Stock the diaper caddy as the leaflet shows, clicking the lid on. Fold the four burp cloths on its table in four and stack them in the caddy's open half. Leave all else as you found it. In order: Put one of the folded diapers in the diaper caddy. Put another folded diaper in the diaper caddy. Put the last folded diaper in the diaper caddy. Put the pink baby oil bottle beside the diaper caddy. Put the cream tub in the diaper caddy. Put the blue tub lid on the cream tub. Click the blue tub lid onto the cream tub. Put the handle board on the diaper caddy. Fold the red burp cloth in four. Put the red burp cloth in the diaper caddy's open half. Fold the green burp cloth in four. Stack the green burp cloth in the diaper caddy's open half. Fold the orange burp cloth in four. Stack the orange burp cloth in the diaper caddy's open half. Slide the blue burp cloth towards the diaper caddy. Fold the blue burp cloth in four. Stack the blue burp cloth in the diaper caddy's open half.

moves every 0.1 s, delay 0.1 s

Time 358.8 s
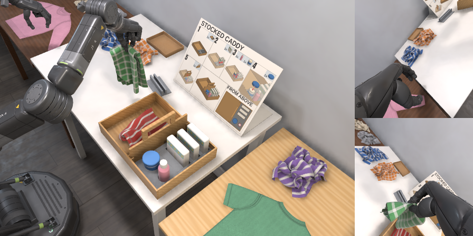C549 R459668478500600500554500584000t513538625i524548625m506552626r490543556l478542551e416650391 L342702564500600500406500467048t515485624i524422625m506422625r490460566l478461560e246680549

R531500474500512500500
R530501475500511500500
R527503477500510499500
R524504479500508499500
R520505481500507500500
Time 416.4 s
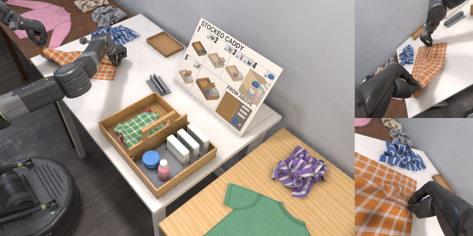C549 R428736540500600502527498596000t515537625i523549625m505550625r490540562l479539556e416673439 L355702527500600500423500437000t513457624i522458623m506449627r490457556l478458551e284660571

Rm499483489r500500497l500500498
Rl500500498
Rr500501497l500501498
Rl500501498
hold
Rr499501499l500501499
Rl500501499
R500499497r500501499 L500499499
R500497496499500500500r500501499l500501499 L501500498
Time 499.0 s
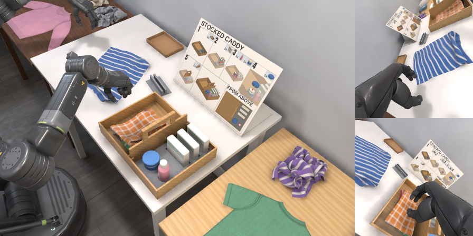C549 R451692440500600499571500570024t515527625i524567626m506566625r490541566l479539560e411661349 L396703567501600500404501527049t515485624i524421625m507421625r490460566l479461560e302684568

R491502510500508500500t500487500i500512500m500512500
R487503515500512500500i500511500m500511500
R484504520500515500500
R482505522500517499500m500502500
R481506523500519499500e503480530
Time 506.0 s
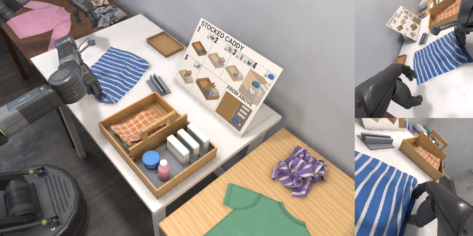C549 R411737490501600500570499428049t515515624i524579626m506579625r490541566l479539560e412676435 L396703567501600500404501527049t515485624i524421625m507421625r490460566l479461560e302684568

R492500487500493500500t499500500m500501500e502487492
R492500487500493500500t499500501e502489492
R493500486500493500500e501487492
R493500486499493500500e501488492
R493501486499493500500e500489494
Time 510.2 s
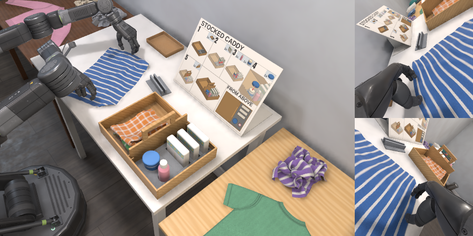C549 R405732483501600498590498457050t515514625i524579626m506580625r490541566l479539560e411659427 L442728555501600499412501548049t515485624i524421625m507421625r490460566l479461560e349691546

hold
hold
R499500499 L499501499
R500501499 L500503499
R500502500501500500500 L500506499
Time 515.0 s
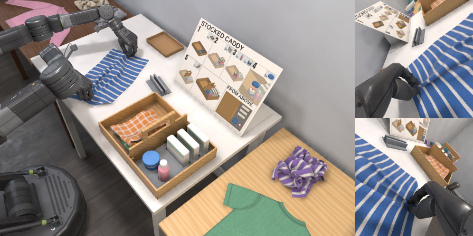C549 R406736484501600500590499457001t515535625i525549625m507552626r490541566l479539560e412662427 L442736555501600500412501548000t515464625i524451625m507449626r490460566l479461560e349694546

Rt502525490i495489495m499489493r500500498l500500498 Lt501490497i499504499m499504498
Rt504538481i493483491m498483489r500500497 Lt502475490i496511496m498511494r500499498l500499498
Rt505541478i492480490m497481488l501500497 Lt505463481i494517492m497517489r500500497l501500497
Rr500500497 Lt506461478i493519490m499519488l501500497
Rr500500497l501501497 Lt506462479r500500497l501499497
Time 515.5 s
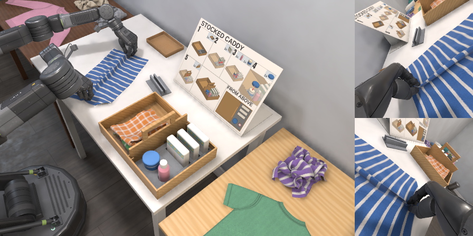C549 R406736484501600500590499457000t515537625i524548625m506551625r491541563l479539557e412662427 L442737555501600500412501548000t514461625i524451625m505451625r490460564l479461557e349694546

Lt506462479r500500497l501499498
Rr499500497l500500498 Li493518491l500500498
Rl500500498 Lr500500497l500500498
Rr500501497l500500498 Ll500500498
Rl500501498 Lt506462479r500499497l500499498
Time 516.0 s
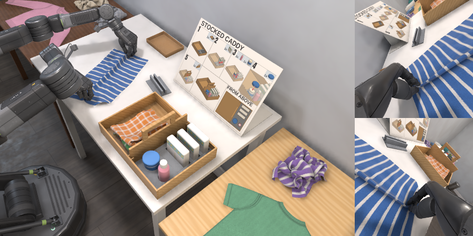C549 R406736484502600500590499457000t514537625i524547625m506551625r490540559l479540554e412662427 L442737555501600500412501548000t514460625i524451625m506451625r490460560l479460554e349694546

Rr500501498l500501498 Ll500499498
Lr500499498
R499498498r499501499l500501499 L499497499l500499499
R498495498500501500500 L499494499r499499499l500499499
R498489498r500501499 L499488499500499500500
R498484498500501501500i493483491r500501499 L498482499r500499499
R498479497500501501500 L497478498500499500500r500499499
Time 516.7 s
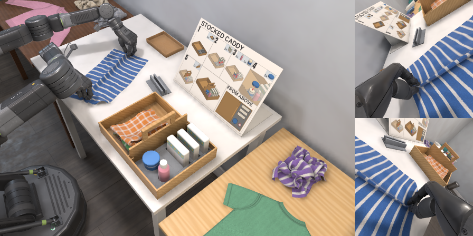C549 R405735484501600500590499456000t514537625i524547625m506551625r490542556l478542551e412661427 L442735555500600500412501547000t514460624i524451625m506451625r490458556l478458551e349694546

R497477497i493483491e496486495 L496476498500498500500
R497476498e492480496 L496475498
R497475498e489475495 L495475499r500499500
R497475497e491479494 L495474499501499500500
R497476497e494485494 L494475499
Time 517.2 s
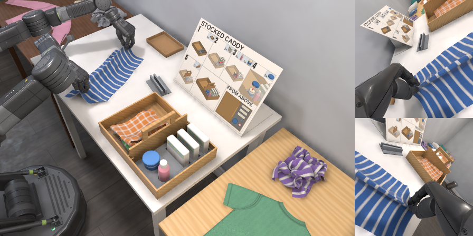C549 R404723483501600500590499456000t513538625i524547625m506551625r490543556l478542551e409652425 L441723555501600499411501545000t514460624i524451625m506451625r490457556l478458551e347688548

R498476497500499500500e496488493 L495475498500498500500
R499475497e493484492 L494476498
R499475497500498500500e489480492 L494476499500498500500
R499476497500497500500e490482491 L493476500500498500500
R502478497500496500500e495488490 L492477501500496500500
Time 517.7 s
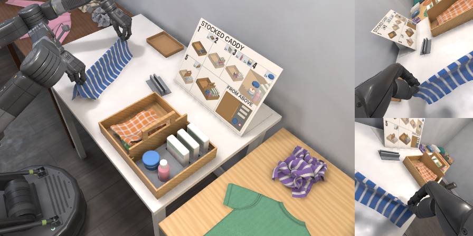C549 R404711482501600500590499457000t513538625i524547625m506551625r490543556l478542551e405644421 L438712555500600500410500543000t514460624i524451625m506451625r490457556l478458551e345683549

R506480498500495500500 L491480503500495500500
R511484499500493500500 L491484505500493500500
R515488500500491500500 L490488507500491500500
R519492502500489500500 L489491509500489500500
R521493502500488500500 L488492510500488500500
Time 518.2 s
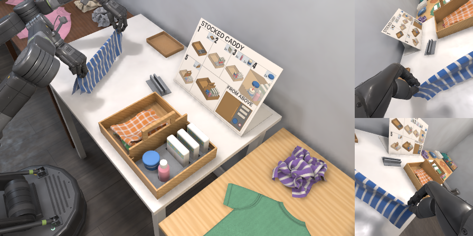C549 R408703482500600499594499467000t514538625i524547625m506551625r490543556l478542551e404640416 L434703558500600500406501533000t514460624i524451625m506451625r490457556l478458551e340679552

R522494502501488500500 L488493510500488500500i493519490
R522494502501488500500 L488493510500488500500
R522494503500487500500 L488494509500487500500e485495508
R522495504500488500500 L489495509500487500500
R522496505500488500500 L489496508500488500500t506462479m498519488
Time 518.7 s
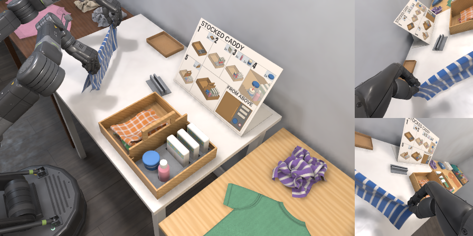C549 R419700484500600500599500488000t514538625i524547625m506551625r490543556l478542551e409642410 L428700564501600500401501512000t514460624i525452625m506451625r490457556l478458551e332678558

R522499506501488500500 L490498507500489500500
R522499507501489499500 L491499505500489500500
R522500508501489499500 L492499504500489500500
R521500509500489500500 L491499504500489501500
R521500508500489500500 L491500505500489501500
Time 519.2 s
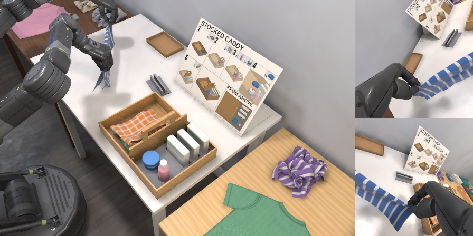C549 R430699488500600500600500509000t514538625i524547625m506551625r490543556l478542551e412646406 L423699568501600500400501491000t515460624i525452625m506451625r490457556l478458551e326677561

R521500508500490500500 L491500505501489500500
R521500508501490500500 L492500504501490500500
R519500508501490500500 L493499503500491500500
R516500506501492499500 L493499503500492500500
R511500504500494499500 L495499502500494500500
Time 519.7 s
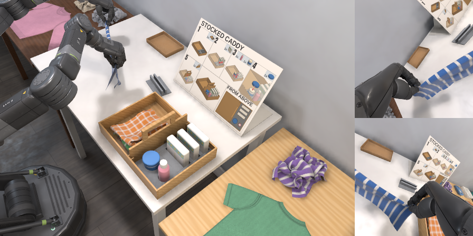C549 R441700493500600500596500527000t514538625i524547625m506551625r490543556l478542551e416651406 L419700571500600500404500473000t515460624i525452625m506451625r490457556l478458551e321677562

R507499502500496500500 L496499501500496500500
hold
hold
R500499498
hold
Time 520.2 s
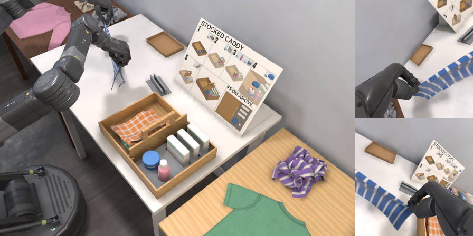C549 R445700495500600500594500533000t514538625i524547625m506551625r490543556l478542551e417653407 L418700571500600500406500467000t515460624i525451625m506451625r490457556l478458551e320677563

hold
hold
hold
hold
hold
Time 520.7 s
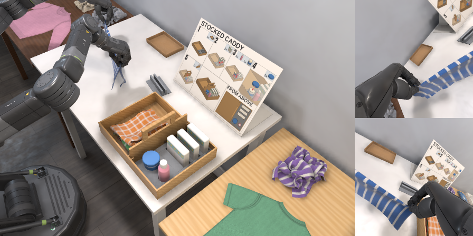C549 R445700495500600500594500533000t514538625i524547625m506551625r490543556l478542551e417653407 L418700572500600500405500467000t515460624i525451625m506451625r490457556l478458551e320677563

hold
hold
hold
hold
hold
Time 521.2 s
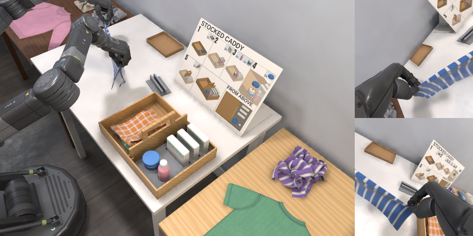C549 R445700495500600500594500533000t514538625i524547625m506551625r490543556l478542551e417653407 L418700572500600500405500467000t515460624i525451625m506451625r490457556l478458551e320677563

hold
hold
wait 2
R496499497 L496499498
R492499496 L492499496
R487499495 L486499495e488498504
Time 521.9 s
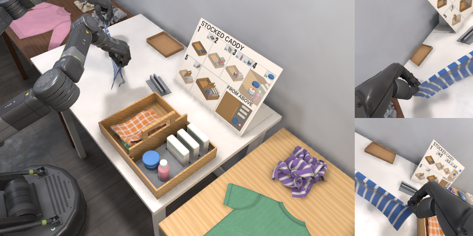C549 R444700495500600500594500533000t514538625i524547625m506551625r490543556l478542551e417653407 L418700571500600500405500467000t515460624i525451625m506451625r490457556l478458551e320677563

R482500493 L482499493
R477501491 L476500492500499500500
R474501491e498494493 L473501491
R472500491e497493495 L472501491
R471501491500499500500e497493495 L472500491
